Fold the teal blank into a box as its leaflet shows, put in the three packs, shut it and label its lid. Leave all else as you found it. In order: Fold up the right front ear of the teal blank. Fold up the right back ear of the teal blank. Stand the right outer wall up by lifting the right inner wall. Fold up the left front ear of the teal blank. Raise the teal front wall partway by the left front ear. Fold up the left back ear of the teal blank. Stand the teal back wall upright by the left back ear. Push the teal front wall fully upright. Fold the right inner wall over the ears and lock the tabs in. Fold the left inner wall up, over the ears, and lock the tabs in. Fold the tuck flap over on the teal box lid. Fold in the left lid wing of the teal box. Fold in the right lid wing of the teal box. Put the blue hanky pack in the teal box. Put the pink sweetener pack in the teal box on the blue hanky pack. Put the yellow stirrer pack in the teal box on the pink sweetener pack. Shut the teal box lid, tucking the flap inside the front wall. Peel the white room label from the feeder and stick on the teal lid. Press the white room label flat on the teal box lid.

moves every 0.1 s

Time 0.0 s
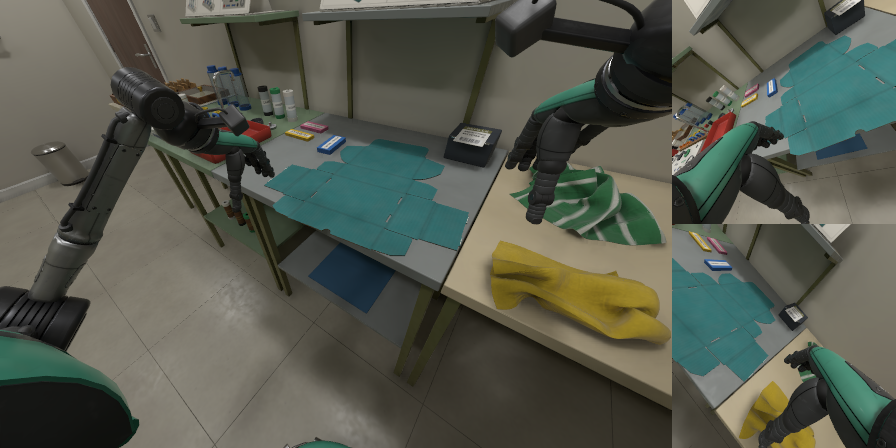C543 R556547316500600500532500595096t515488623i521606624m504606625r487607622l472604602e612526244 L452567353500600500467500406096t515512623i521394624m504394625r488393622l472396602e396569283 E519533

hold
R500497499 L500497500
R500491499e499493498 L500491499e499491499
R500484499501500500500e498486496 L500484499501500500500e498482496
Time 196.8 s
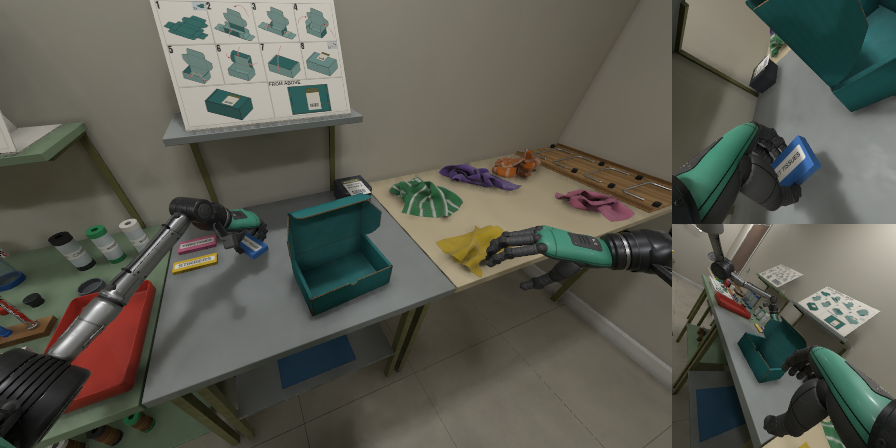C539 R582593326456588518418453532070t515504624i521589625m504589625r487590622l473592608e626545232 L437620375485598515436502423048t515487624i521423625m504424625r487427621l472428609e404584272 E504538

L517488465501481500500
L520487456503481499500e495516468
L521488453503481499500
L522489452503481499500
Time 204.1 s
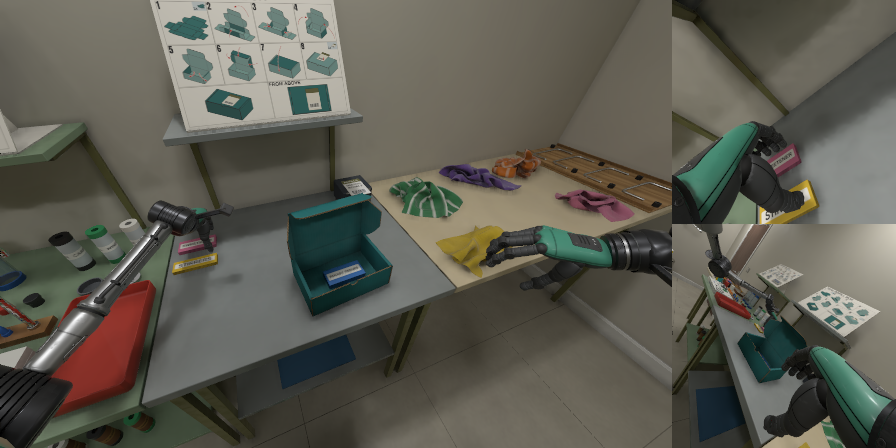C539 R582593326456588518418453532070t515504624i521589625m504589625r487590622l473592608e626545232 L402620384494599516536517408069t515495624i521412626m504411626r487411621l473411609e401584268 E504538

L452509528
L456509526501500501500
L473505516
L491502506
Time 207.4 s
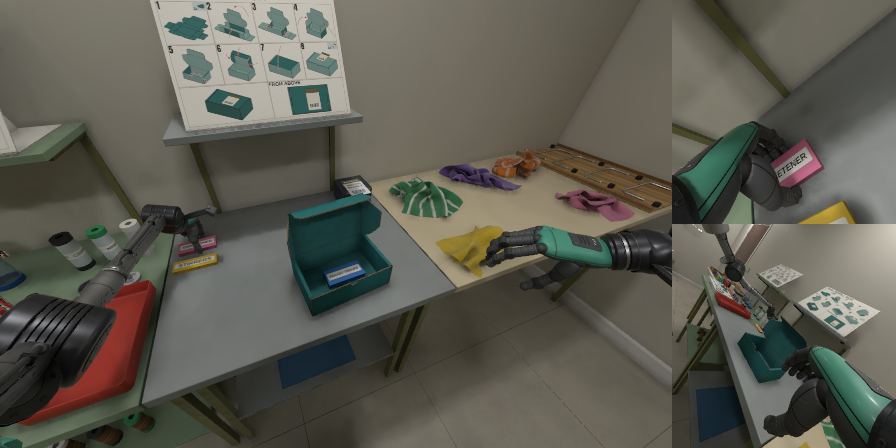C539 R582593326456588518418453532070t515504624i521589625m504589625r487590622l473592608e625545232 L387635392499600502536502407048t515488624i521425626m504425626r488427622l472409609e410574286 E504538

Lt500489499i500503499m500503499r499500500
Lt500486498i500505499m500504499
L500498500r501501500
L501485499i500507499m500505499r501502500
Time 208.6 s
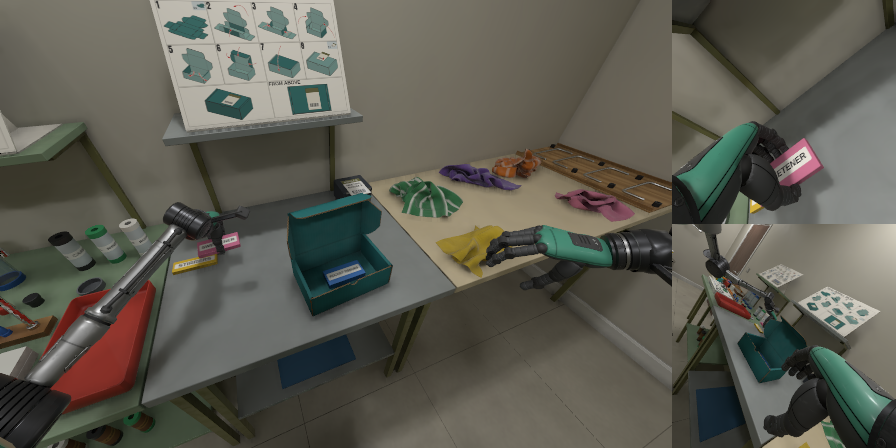C539 R582593326456588518418453532070t515504624i521589625m504589625r487590622l473592608e626545232 L416618376494599513536514408045t515486624i521426625m504426625r488426622l472409609e401586266 E504538

L544491465504499501500
L541493462503499501500
L539494460502498501500
L537495458502497501500e504509484
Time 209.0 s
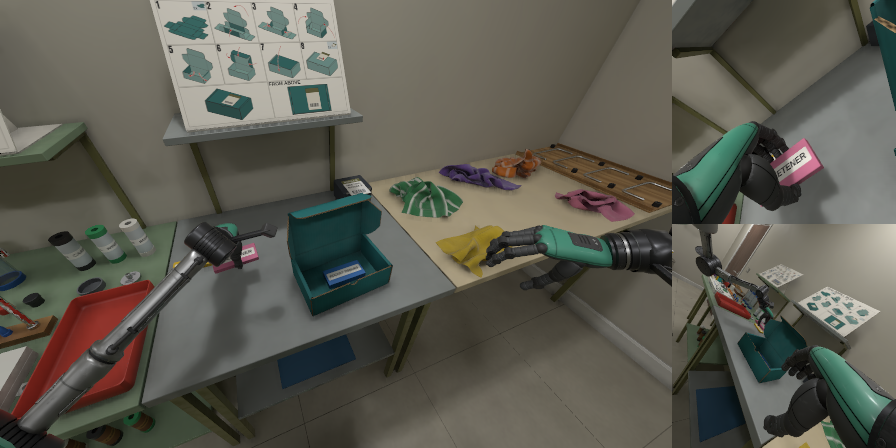C539 R582593326456588518418453532070t515504624i521589625m504589625r487590622l473592608e626545232 L436614358492598519538521410045t515486624i521426625m504426625r488426622l472409609e403591257 E504538

L537496457502497501500
L536496457501498501500
L537496457501498501500
L540494460502498501500
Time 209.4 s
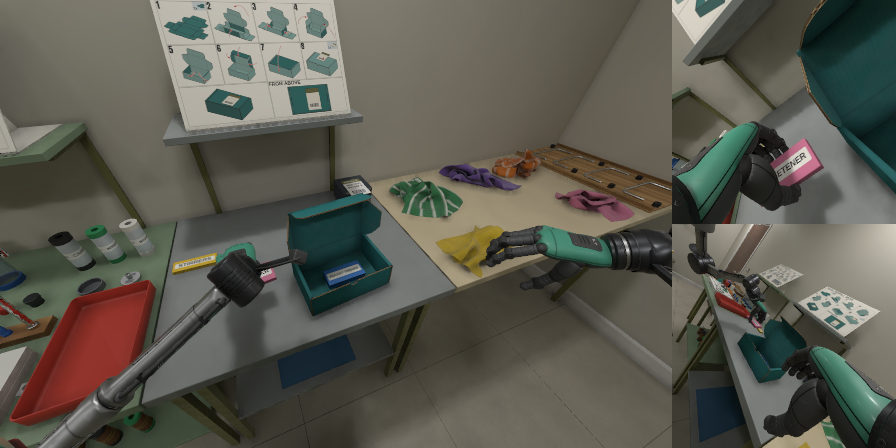C539 R582593326456588518418453532070t515504624i521589625m504589625r487590622l473592608e626545232 L451612339490597522541524412045t515486624i521426625m504426625r488426622l472409609e406596251 E504538

L543493465503498501500
L547490472504498502500
L551487479504499502500e535511514
L553486485505500503500e544512513
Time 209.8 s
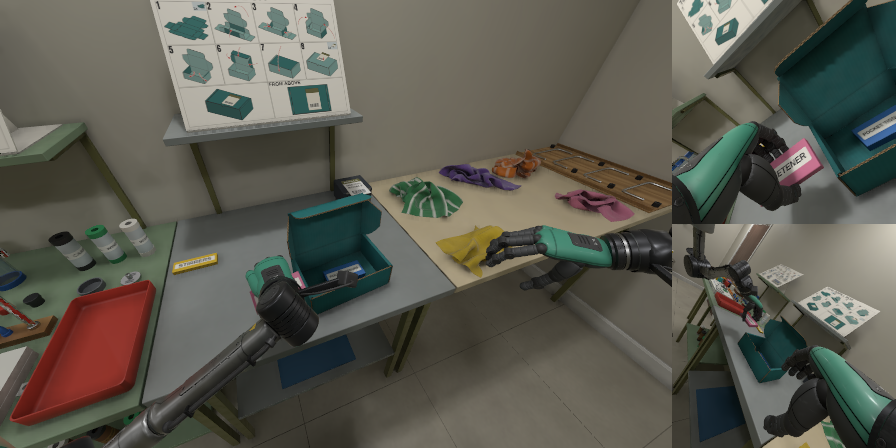C539 R582593326456588518418453532070t515504624i521589625m504589625r487590622l473592608e626545232 L469608329487595527542530414045t515486624i521426625m504426625r488426622l472409609e418601252 E504538

L553488492505500503500e555513505
L551493506503500502500e556508508
L548498521502500500500e548499518
L539505535500500499500
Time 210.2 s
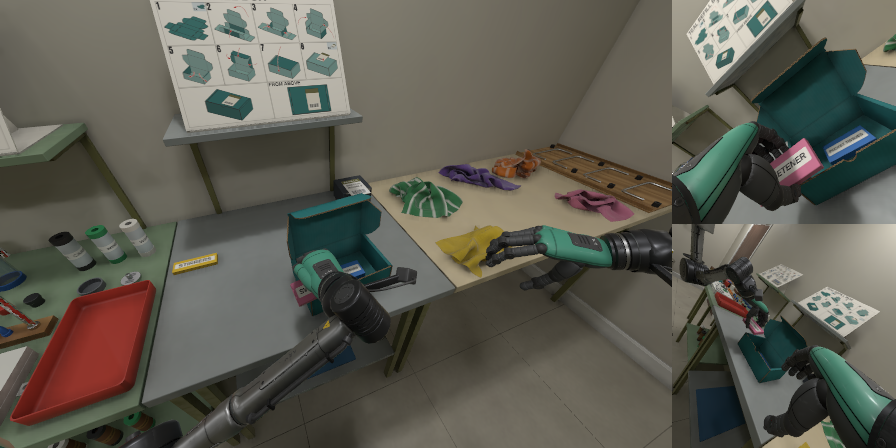C539 R582593326456588518418453532070t515504624i521589625m504589625r487590622l473592608e625545232 L492605333484593533541536417045t515486624i521426625m504426625r488426622l472409609e440604257 E504538

L531511544
L526513548498500499500e527486527
L524512545498501499500e519482533
L515507528499501498500e508486524
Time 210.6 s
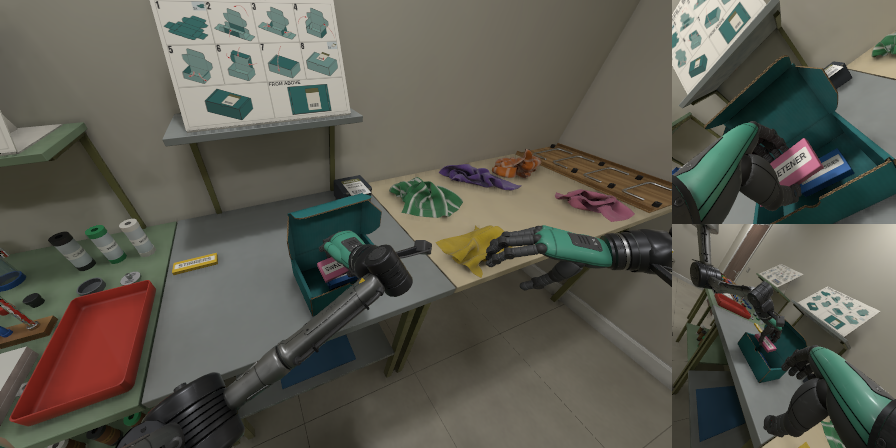C539 R582593326456588518418453532070t515504624i521589625m504589625r487590622l473592608e625545232 L504610352484594530542534416045t515486624i521426625m504426625r488426622l472409609e453598269 E504538

L504503511
hold
hold
hold
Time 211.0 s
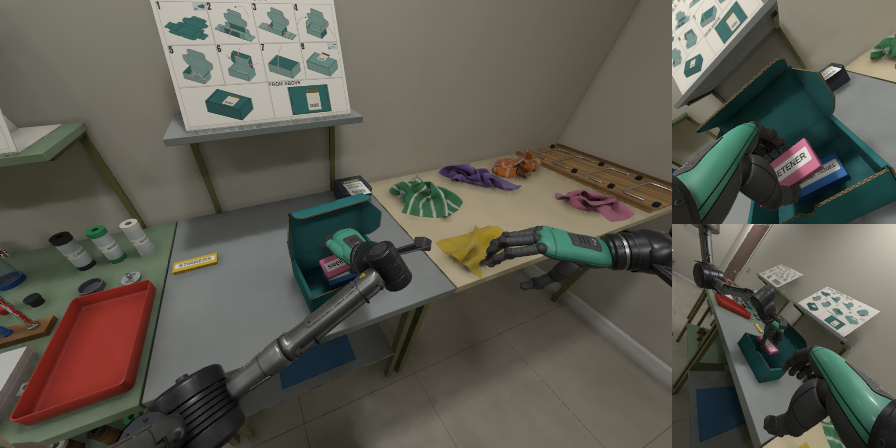C539 R582593326456588518418453532070t515504624i521589625m504589625r487590622l473592608e626545232 L504611353485594530542533415045t515486624i521426625m504426625r488426622l472409609e453597272 E504538

hold
hold
L499500500
hold
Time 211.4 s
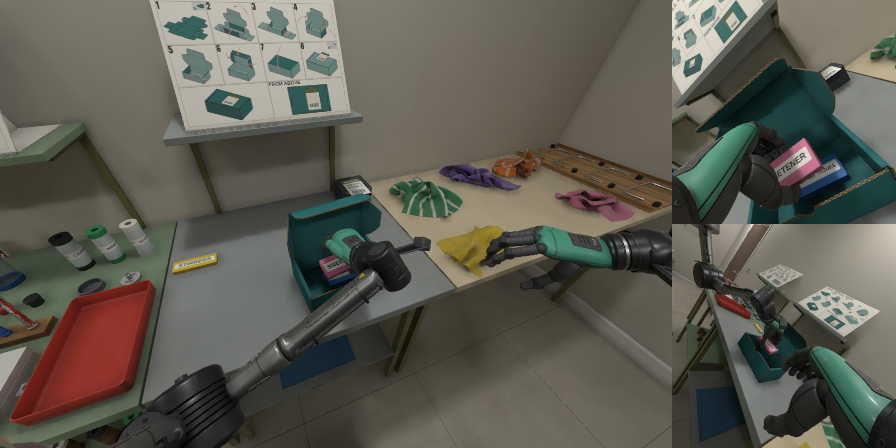C539 R582593326456588518418453532070t515504624i521589625m504589625r487590622l473592608e625545232 L504611353485594530542533415045t515486624i521426625m504426625r488426622l472409609e453597271 E504538

hold
hold
L496507508495499498500
L493516516489499495500e500493511
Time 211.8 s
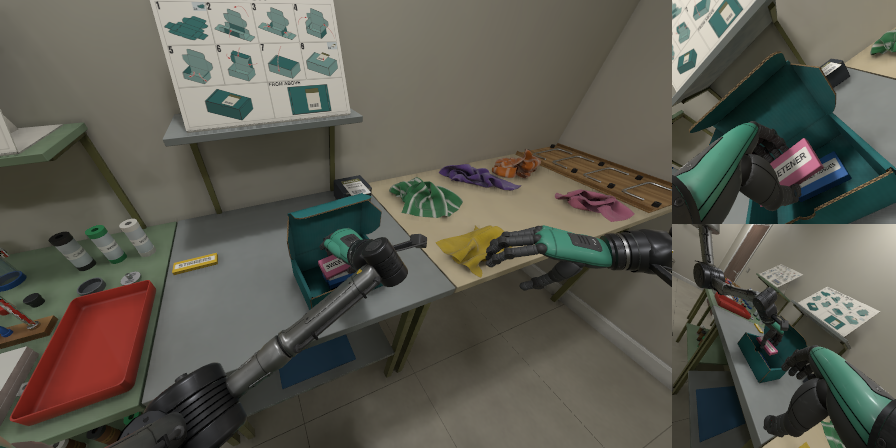C539 R582593326456588518418453532070t515504624i521589625m504589625r487590622l473592608e625545232 L503613355487596525543528414045t515486624i521426625m504426625r488426622l472409609e453596272 E504538

L493522518487499493500e497491515
L494525515488499493500e499493510
L495529509488499494500e502497504
L498530505489500494500e499497504
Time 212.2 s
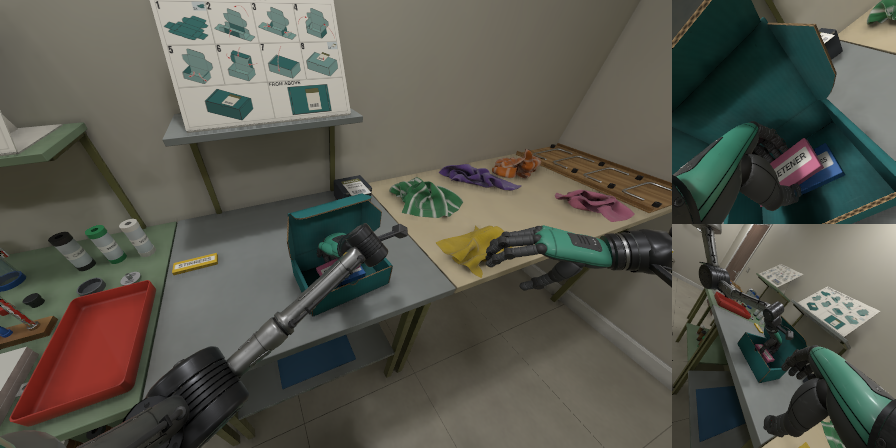C539 R582593326456588518418453532070t515504624i521589625m504589625r487590622l473592608e626545232 L501625359496600506546507412045t515486624i521426625m504426625r488426622l472409609e453594276 E504538

L500522502493501496500e496498505
L499512501t499487498r500503499e495498504
L499506500500500500500e496499502
hold
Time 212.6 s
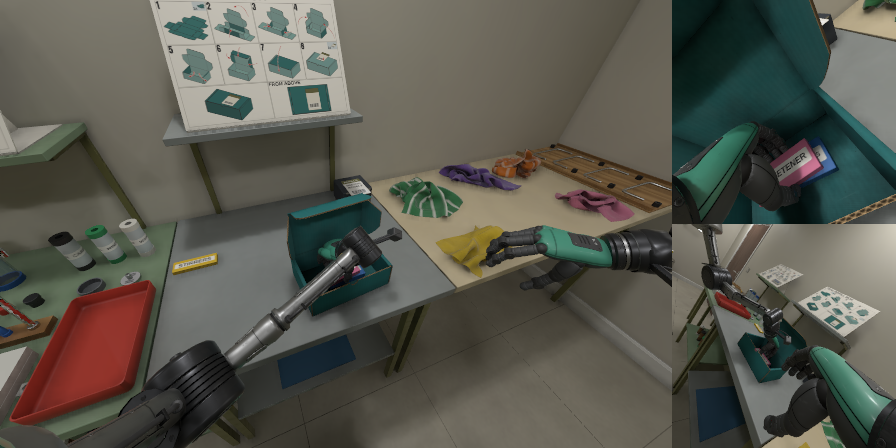C539 R582593326456588518418453532070t515504624i521589625m504589625r487590622l473592608e626545232 L501630360499600502546503411045t515486624i521426625m504426625r487427621l472409609e451593278 E504538

hold
L500502500
L500503500
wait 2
L500502499t499494500i500503500m500502500r500501500
L500500499t500501500i500501500m500501500r500501500
L500498500i500499500m500499500r500499500l500499500
